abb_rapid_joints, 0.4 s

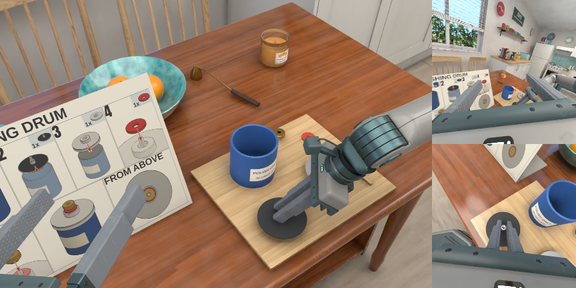R joints 50 74 -64 141 -128 65 43, 487 -292 51, 47 24 -85, 45 -89 0, 15. L joints 46 25 -11 121 -93 69 12, 584 53 385, 30 -95 -9, -87 -31 37, 128. Torso joints 605. Camera 284 215 786, 41 -57 -71, -82 -58 -1
T_ROB_R: MoveAbsJ [49.6,73.8,-64.4,141.1,-128.2,65.3,42.9], vmax, fine, tool0;
T_ROB_R: g_MoveTo 15.0;
T_ROB_L: MoveAbsJ [46.1,25.2,-11.3,121.3,-92.6,68.8,11.5], vmax, fine, tool0;
T_ROB_L: g_MoveTo 128.0;
Set_torso [604.5];

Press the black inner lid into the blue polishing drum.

T_ROB_R: MoveAbsJ [62.6,72.7,-59.5,142.3,-115.7,78.0,49.4], vmax, fine, tool0;
T_ROB_R: g_MoveTo 0.2;
